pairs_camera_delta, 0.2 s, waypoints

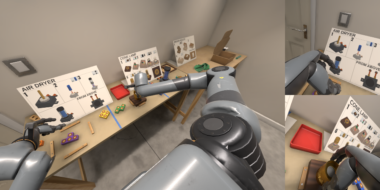R -41 -18 737, 1 70 71, -17 -70 69, 65, tips 17 6 124, 27 87 125, 6 88 124, -13 42 61. L -415 139 461, 21 0 98, 95 22 -21, 29, tips 16 -15 123, 26 -77 125, 6 -44 74, -13 -40 66. Base. Head -33 45. Camera 594, 0 -71 -71

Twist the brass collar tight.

R: position x=+0 y=-1 z=+0 rotation rx=-0.2 ry=-17.8 rz=-16.9 grip=-1 thumb thumb_x=+1 thumb_y=+1 thumb_z=+0 index index_x=+0 index_y=+1 index_z=+0 middle middle_x=+0 middle_y=-1 middle_z=+1 ring ring_x=+0 ring_y=-1 ring_z=+4 | L: position x=+0 y=+0 z=+0 rotation rx=+0.0 ry=+0.0 rz=+0.0 grip=-1 thumb thumb_x=+0 thumb_y=+0 thumb_z=+0 index index_x=+0 index_y=+0 index_z=+0 middle middle_x=+0 middle_y=+0 middle_z=+0 ring ring_x=+0 ring_y=+0 ring_z=+0 | base forward=+0 left=+0 turn_left=+0.0 | head pan=+0.1 tilt=+0.0
